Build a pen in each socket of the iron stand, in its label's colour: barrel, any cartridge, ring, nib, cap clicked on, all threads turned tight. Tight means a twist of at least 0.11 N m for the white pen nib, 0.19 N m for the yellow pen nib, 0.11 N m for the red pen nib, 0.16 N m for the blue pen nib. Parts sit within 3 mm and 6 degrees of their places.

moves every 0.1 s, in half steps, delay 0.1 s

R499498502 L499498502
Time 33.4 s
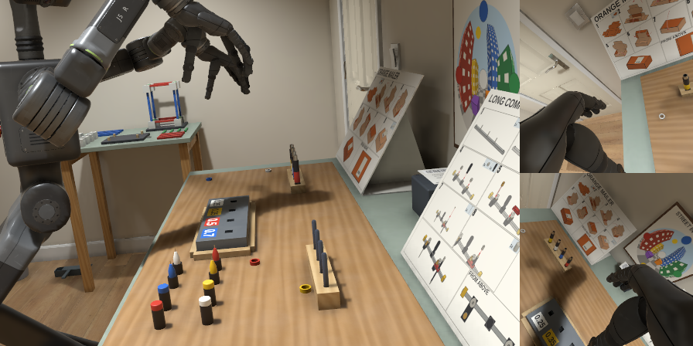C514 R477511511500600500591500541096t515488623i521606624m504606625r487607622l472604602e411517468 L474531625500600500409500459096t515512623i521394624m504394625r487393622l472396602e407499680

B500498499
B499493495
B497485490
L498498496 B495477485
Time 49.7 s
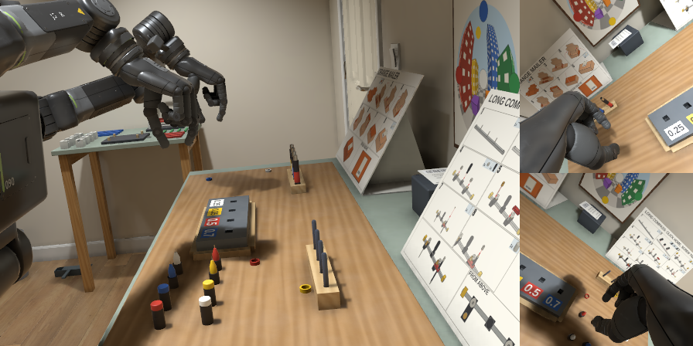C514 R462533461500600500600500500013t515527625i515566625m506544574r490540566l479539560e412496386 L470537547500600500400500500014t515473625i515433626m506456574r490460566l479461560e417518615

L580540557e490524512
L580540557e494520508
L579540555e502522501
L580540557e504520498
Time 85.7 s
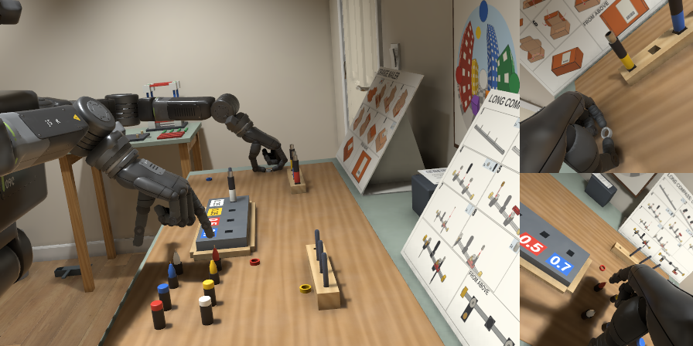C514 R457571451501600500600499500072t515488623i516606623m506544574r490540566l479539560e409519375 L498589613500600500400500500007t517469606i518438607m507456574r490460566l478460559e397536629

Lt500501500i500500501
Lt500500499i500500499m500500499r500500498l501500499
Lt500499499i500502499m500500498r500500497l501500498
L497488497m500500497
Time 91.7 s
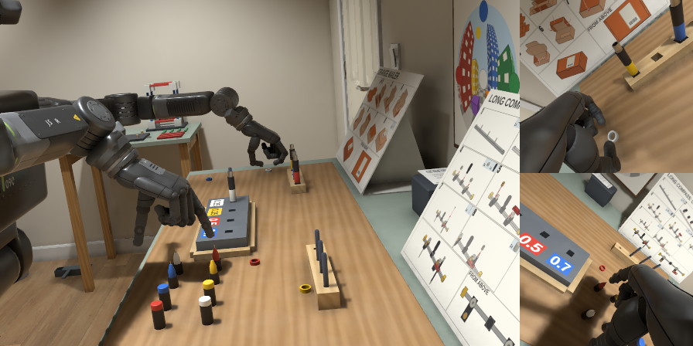C514 R457571451501600500600499500072t515488623i516606623m506544574r490540566l479539560e409519375 L498585612500600500400500500015t517474607i517432607m506456574r490459566l478461559e397536629

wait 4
L498516499
L498532499
L497528497
L498510499
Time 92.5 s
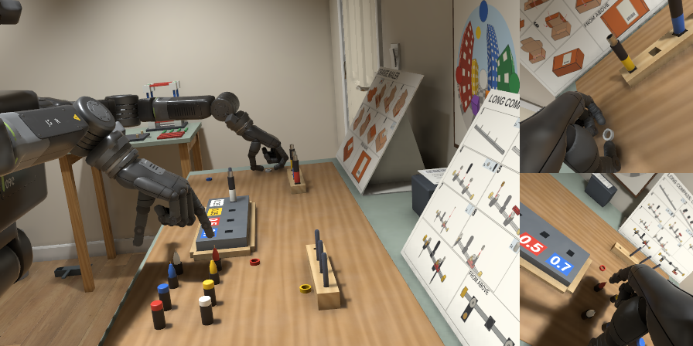C514 R457571451501600500600499500072t515488623i516606623m506544574r490540566l479539560e409519375 L498589612500600500400500500015t517474607i517432607m506456574r490459566l478461559e397537629

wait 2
Li500499501
hold
Lt500495500i500504501
hold
Li500505500
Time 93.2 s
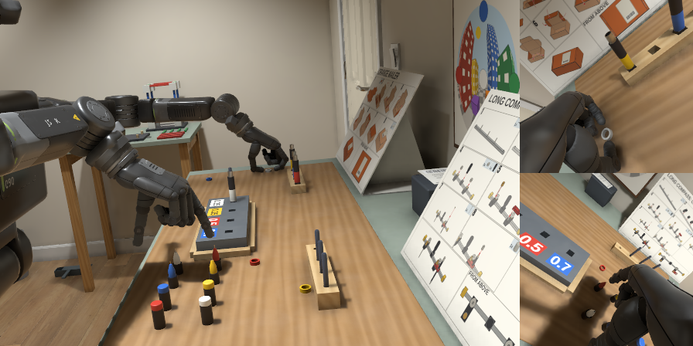C514 R457571451501600500600499500072t515488623i516606623m506544574r490540566l479539560e409519375 L498589612501600500400501500014t517473606i517433607m506456574r490459566l478461559e397537628

Li500505500
Lt500499500
Lt500498500i500504500
Lt500497500i500504500
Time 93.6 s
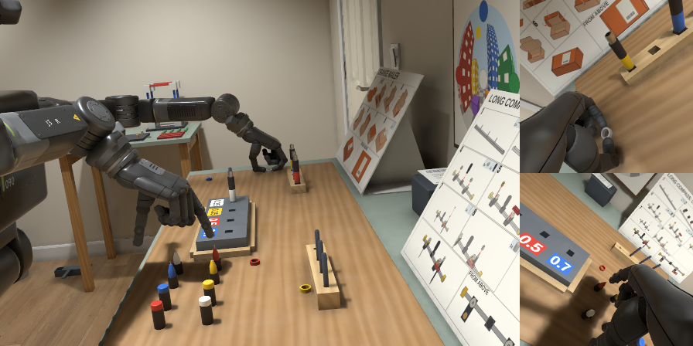C514 R457571451501600500600499500072t515488623i516606623m506544574r490540566l479539560e409519375 L498589612501600500400501500007t517469606i518438607m506456574r490459566l478461559e397537628

Lt501500500i500501500
Lt500500499m500500498r500500498l501500498
Lt500498499i500502499m500500497r500500497
Lm500500497l501500497
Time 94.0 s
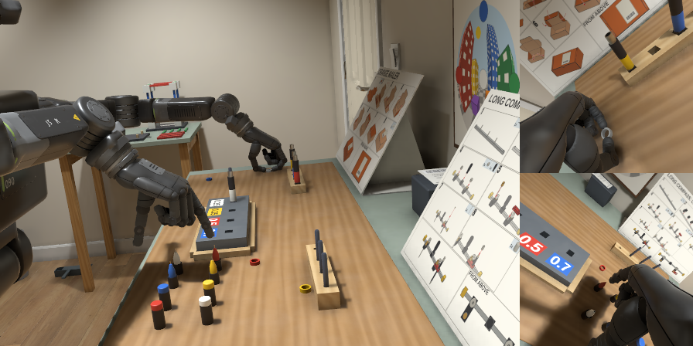C514 R457571451501600500600499500072t515488623i516606623m506544574r490540566l479539560e409519375 L498589612501600500400501500006t518469606i518439607m506456574r490459566l478461559e397537628

Lm500500497r500500497
Lm500500497l500499498
hold
hold
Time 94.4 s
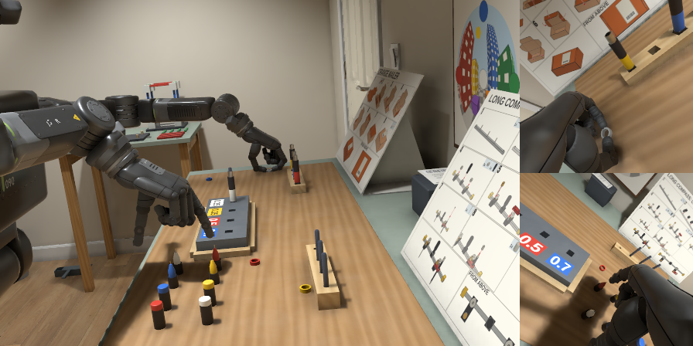C514 R457571451501600500600499500072t515488623i516606623m506544574r490540566l479539560e409519375 L498589612501600500400501500005t517468606i518440607m506456569r490459562l479460556e397537628

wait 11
L496494499
L496488499
L498482499
L498474499
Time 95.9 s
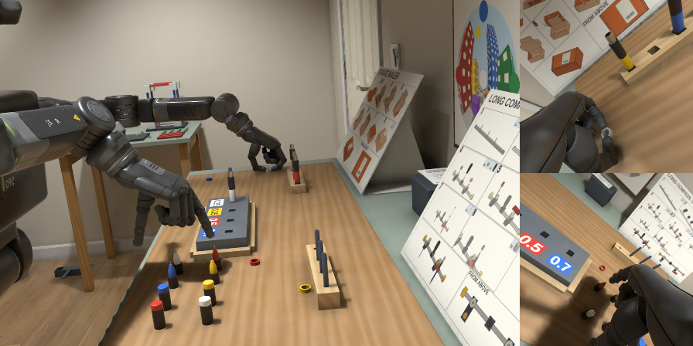C514 R457571451501600500600499500072t515488623i516606623m506544574r490540566l479539560e409519375 L498589612500600500400500500004t517467606i518440607m506456569r490459561l479460555e397537629

L498454493
L494434485
L490426458
L483434432e503478500
